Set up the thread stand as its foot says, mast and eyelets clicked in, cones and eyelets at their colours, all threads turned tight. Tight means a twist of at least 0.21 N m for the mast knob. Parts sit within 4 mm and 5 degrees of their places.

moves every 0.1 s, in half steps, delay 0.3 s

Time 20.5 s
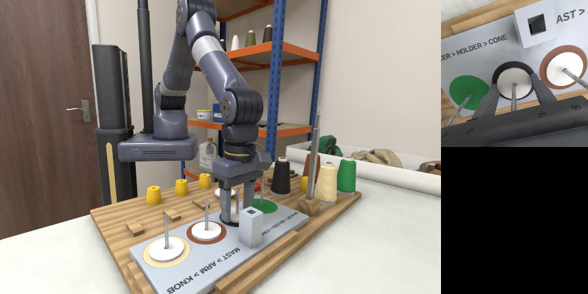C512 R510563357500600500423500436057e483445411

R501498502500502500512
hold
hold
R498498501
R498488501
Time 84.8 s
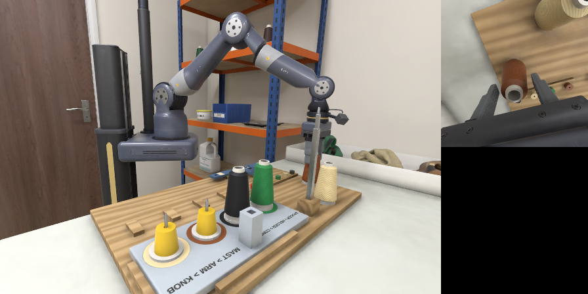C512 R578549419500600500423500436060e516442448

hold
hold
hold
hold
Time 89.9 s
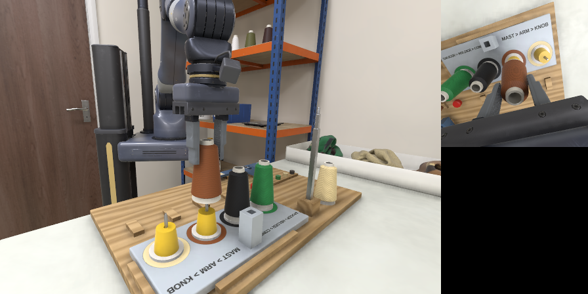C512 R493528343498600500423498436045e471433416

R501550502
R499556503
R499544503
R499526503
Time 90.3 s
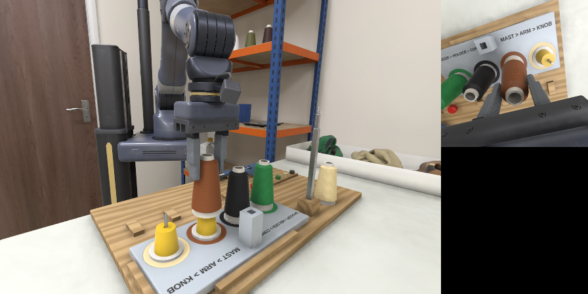C512 R494537343498600500423498436045e472437413

R501510502
hold
hold
R499500503500500500512
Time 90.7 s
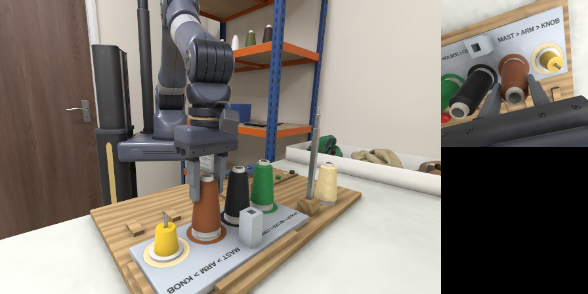C512 R493544343498600500423498436045e472439410

hold
hold
hold
R500496500
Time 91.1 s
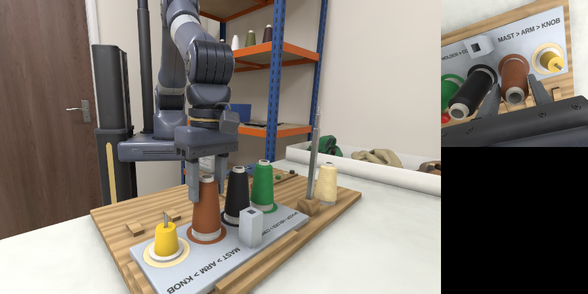C512 R493544343498600500423499436057e472439410

R500482500
R499464503
R499442503
R501428502500500500503
R508420505
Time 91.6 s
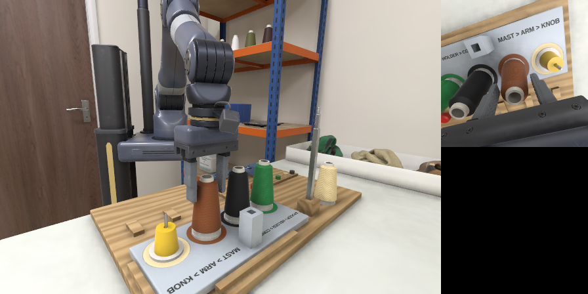C512 R493542343498600500423499436057e472438412

R518422513
R538448526
R561474543
R583488560
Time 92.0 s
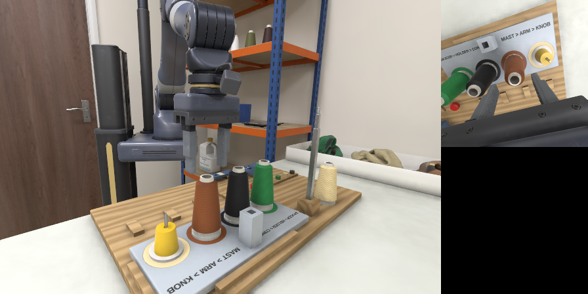C512 R495526343498600500423499436060e471432417

R595488571
R600488577
R603486579501500497500
R601486579
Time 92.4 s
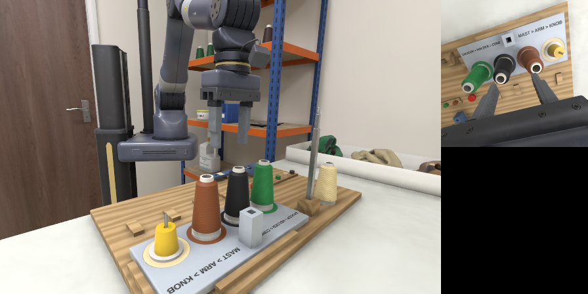C512 R509520354498600500423498436060e478428425

R600486577
R602488577
R605490573
R607494568
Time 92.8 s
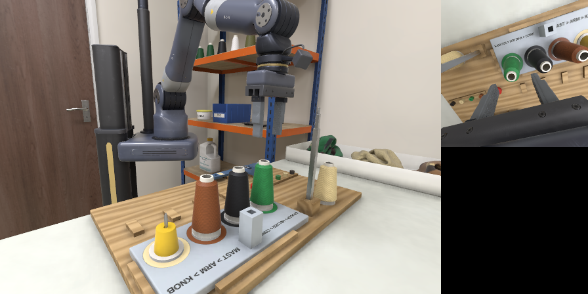C512 R532518370499600500423499436060e486426433

R608500557
R598512533501500497500
R585528508
R563554491
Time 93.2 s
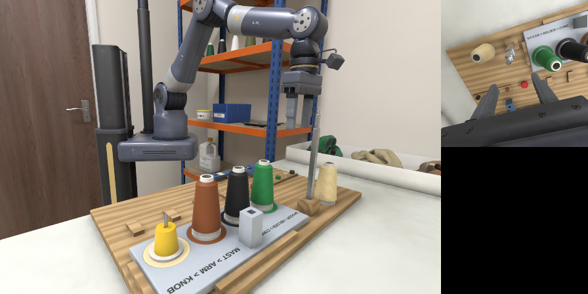C512 R555516386499600500423499436060e498430438

R543574484
R524568489
R507548495
R500522500
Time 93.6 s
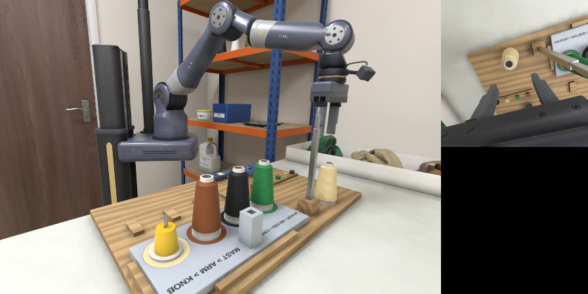C512 R572525387499600500423500436060e509443434

hold
R496498501
hold
R498502501
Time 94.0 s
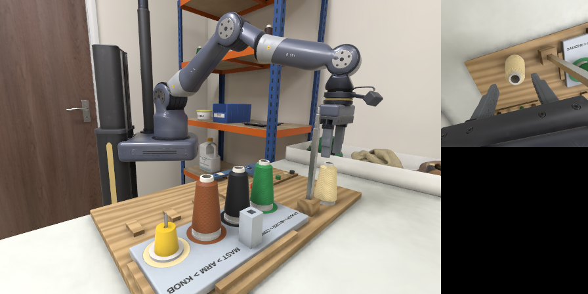C512 R575534386500600500423500436060e511446433

R496518501
R494534502
R494546502
R496552501
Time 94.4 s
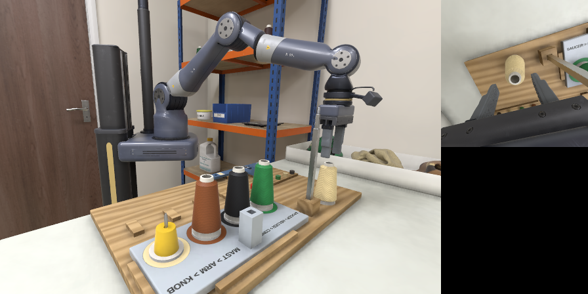C512 R574535386500600500423500436060e511447433

R498548501
R498536501
R498518501
hold
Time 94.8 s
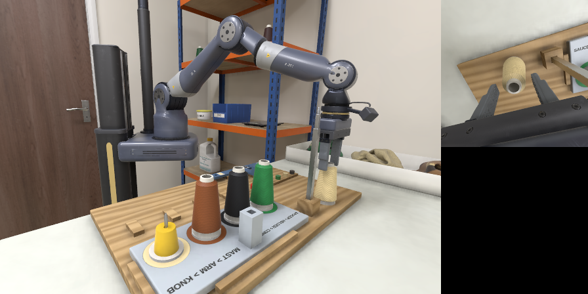C512 R574545386500600500423500436060e513451431

hold
R498498501498498501480
hold
R499498503500500500500
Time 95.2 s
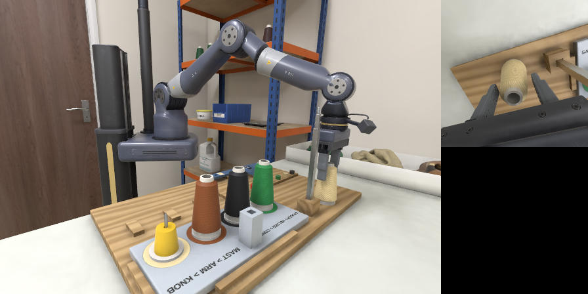C512 R574549386500600500423500436060e514452431

hold
hold
hold
R498498501500500500494
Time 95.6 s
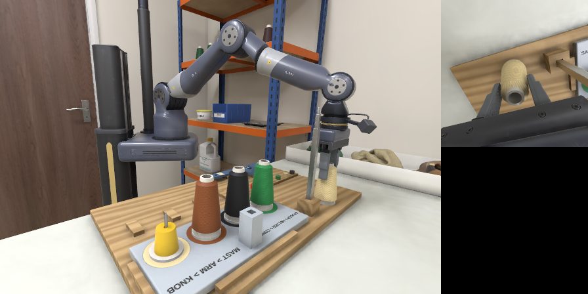C512 R574549386500600500423500436045e514452431

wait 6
R496498500
hold
hold
hold
R498476501
R498452501
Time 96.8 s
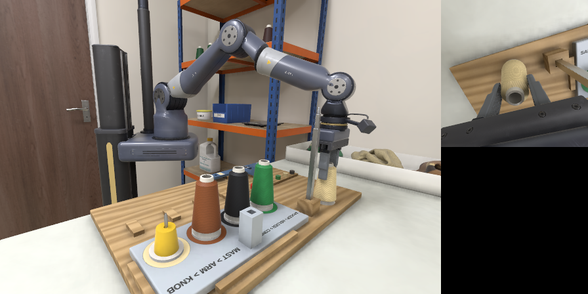C512 R573549386500600500423500436045e514452431

R494420502
R491394505
R481380512
R470382516
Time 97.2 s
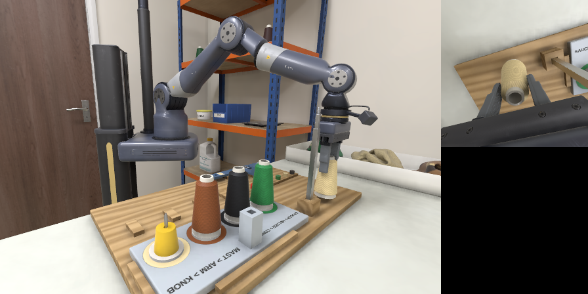C512 R573540386500600500423500436045e511447433

R452412520
R436442518
R413464497
R396474469
